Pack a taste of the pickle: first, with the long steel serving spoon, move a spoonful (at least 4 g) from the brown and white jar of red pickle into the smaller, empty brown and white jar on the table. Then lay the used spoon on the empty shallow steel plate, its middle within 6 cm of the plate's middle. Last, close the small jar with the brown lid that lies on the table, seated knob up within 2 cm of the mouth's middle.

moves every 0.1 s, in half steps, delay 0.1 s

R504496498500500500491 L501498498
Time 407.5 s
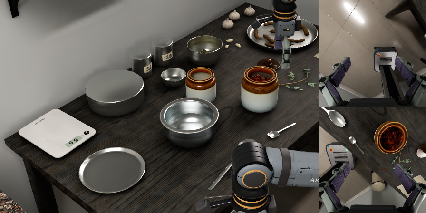C535 R575711610500600500499500600106e641607612 L526711429500600500499500600106e608660430

R495500489500512503500
R484506474498532506480
R470512456496552509500
R458518442496568509479
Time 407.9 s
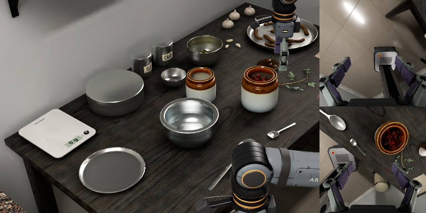C535 R573712608498600499508501600089e643611611 L526711429500600500499500600106e608660430

R448522432499578509500
R440526426500584507482
R437526424501584506500
R435528423500584503482
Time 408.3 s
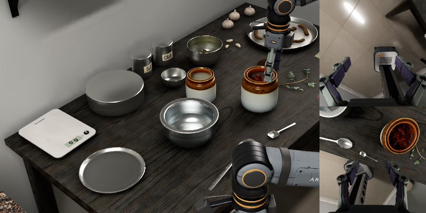C535 R565716598494600500549503587064e647632602 L526711430500600500499500600106e608660430

R433526422503584500500
R435526420504586498482
R434524417507586498500
R435524416508584496490
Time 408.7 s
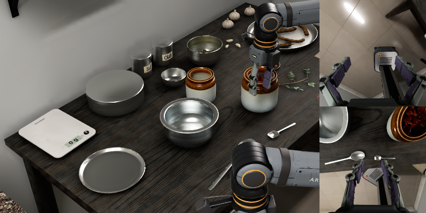C535 R554721586495600504583502555041e639652584 L526711429500600500499500600106e608660430

R435524413511584495500
R436524411512584494500
R436522408515584493500
R435520406519582491500
